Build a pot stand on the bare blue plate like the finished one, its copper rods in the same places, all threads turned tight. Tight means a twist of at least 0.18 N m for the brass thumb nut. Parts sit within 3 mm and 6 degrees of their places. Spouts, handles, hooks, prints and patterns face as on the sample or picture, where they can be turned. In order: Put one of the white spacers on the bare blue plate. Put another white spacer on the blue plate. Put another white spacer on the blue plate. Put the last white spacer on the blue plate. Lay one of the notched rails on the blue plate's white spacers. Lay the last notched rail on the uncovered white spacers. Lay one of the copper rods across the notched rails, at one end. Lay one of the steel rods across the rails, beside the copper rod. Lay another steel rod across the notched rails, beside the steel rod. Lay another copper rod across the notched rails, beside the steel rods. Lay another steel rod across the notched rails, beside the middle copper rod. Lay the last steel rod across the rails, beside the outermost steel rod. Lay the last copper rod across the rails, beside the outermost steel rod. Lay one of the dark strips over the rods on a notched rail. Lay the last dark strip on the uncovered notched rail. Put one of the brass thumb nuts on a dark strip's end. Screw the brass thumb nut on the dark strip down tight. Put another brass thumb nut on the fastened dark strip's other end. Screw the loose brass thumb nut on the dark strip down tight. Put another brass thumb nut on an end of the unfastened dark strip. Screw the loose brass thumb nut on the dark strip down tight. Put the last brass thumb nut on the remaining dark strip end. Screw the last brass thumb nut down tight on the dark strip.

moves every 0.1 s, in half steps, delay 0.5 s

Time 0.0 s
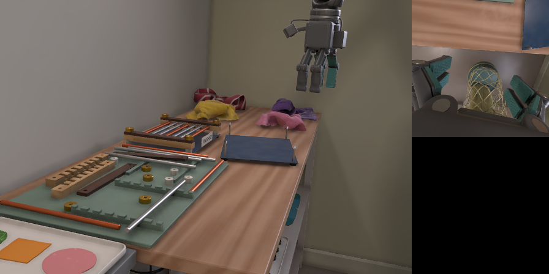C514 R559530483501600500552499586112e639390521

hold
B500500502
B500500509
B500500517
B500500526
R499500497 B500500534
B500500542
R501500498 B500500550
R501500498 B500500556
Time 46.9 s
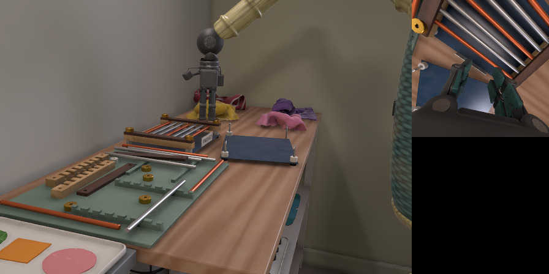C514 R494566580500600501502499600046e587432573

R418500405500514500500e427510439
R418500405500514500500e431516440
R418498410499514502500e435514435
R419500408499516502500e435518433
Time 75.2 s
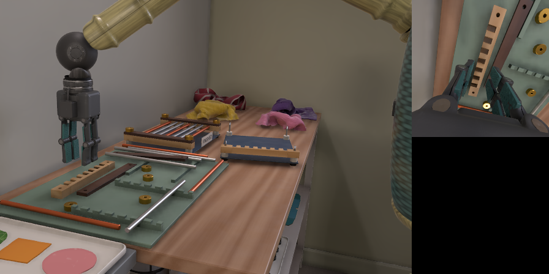C514 R426573478500600500596500471036e524449498

R502512501
R503526499
R503538499
R500540500
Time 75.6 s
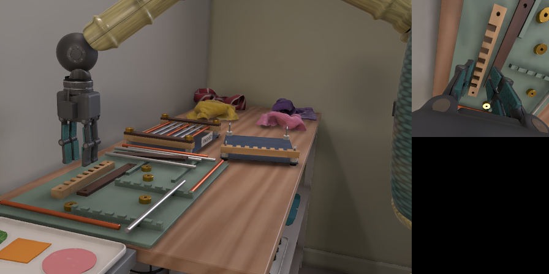C514 R426573477500600500596500471036e524449498

R500532500
R500520500
R500510500
R501504498
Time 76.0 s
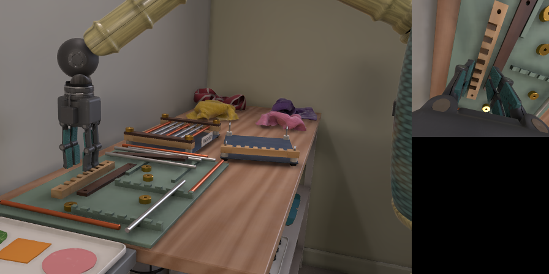C514 R426578477500600500596499471036e523452498

hold
hold
hold
R502500501500500500479
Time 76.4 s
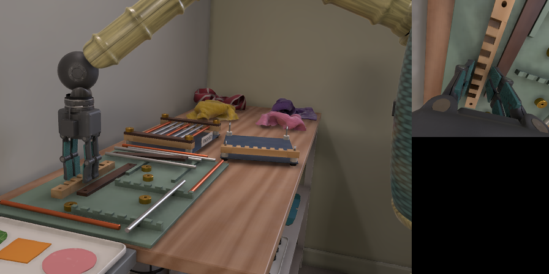C514 R426583478500600500596499471036e522455497

hold
hold
hold
R500488500e504494506
R500468500e511480506
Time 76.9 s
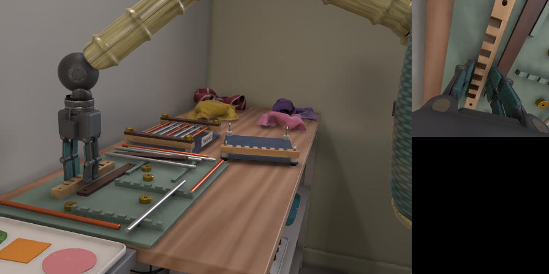C514 R426583477500600500596500471035e521455497

R501444503e515466506
R505424504500498500500e523452507
R522424521500490500500e532442523
R547438545500480500500e543436546
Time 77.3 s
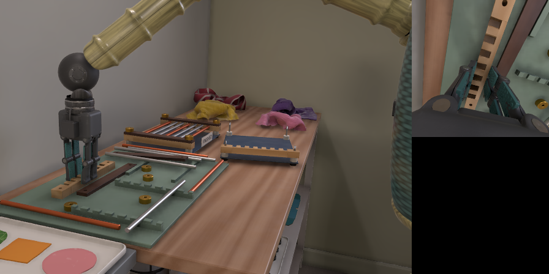C514 R426583477500600500596500471026e522455498

R568460568500472500500e551438568
R584482583501468498500e555448580
R589496589501464498500e558458586
R589500589499464497500e560466586
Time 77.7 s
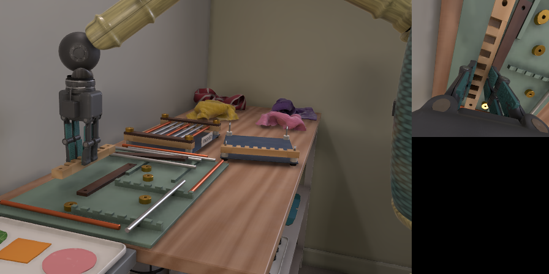C514 R428568479500600500597500474026e527444500

R591500587499464497500e562470585
R592500590501464498500e567474585
R592500590501464498500e568478585
R590500589501464498500e573482585
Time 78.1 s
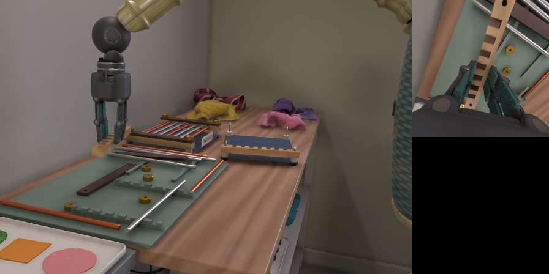C514 R445563497499600500600501498026e539432517

R590500589501462498500e576486582
R591500587501464498500e581492579
R589498589501464498500e586496579
R591500587501464498500e588500578
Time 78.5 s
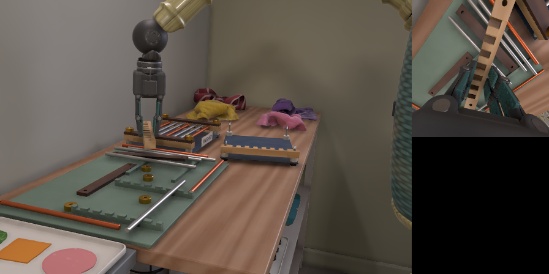C514 R465563516499600500597501526026e554426536

R590500589501464498500e592502573
R589500589500464500500e596506570
R590500589503464499500e601510568
R591498587503464499500e604514564
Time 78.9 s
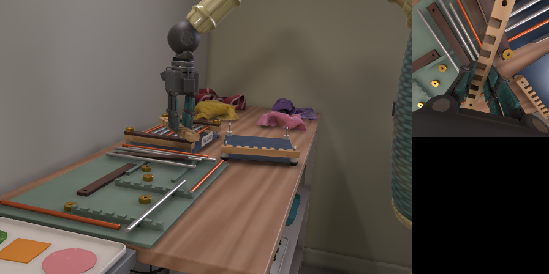C514 R485563536500600500586501552026e572424555

R591500587501464498500e608520560
R589500589501464498500e610524554
R591500587501464498500e612528548
R590498589501464498500e614530543
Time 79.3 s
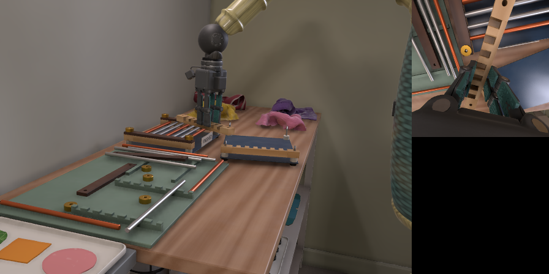C514 R504563556499600500568501574026e593425571

R589500589501464498500e614534538
R587502586503464499500e612536531
R578504576503468499500e598536524
R564508562501476498500
